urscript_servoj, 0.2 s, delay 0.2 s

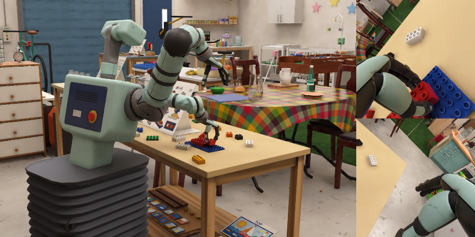R joints 50 147 -5 131 141 -79 87, 372 -312 341, 0 0 -100, 91 -42 0, 81, tips 13 -10 103, 18 89 104, 3 90 105. L joints 98 9 -77 69 72 -83 96, 563 -163 43, 0 1 -100, -96 28 0, 26, tips 12 -15 104, 17 -54 105, 4 -54 105. Torso joints 158. Base. Camera -1006 -1324 563, 74 64 -21, 66 -75 0
servoj([0.8743, 2.5632, -0.0913, 2.2840, 2.4656, -1.3787, 1.5208]) # right
rq_move(0) # right
set_thumb([0.013, -0.010, 0.103]) # right
set_index([0.018, 0.089, 0.104]) # right
set_middle([0.003, 0.090, 0.105]) # right
servoj([1.7106, 0.1508, -1.3436, 1.2014, 1.2484, -1.4572, 1.6751]) # left
rq_move(172) # left
set_thumb([0.012, -0.015, 0.104]) # left
set_index([0.017, -0.054, 0.105]) # left
set_middle([0.004, -0.054, 0.105]) # left
set_torso([0.158])
set_base([0.000, 0.000, 0.0000])

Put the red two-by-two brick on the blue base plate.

servoj([1.6912, 0.1470, -1.3539, 1.1959, 1.2231, -1.4387, 1.6739]) # left
rq_move(219) # left
set_thumb([0.014, -0.035, 0.100]) # left
set_index([0.017, -0.041, 0.101]) # left
set_middle([0.004, -0.046, 0.102]) # left
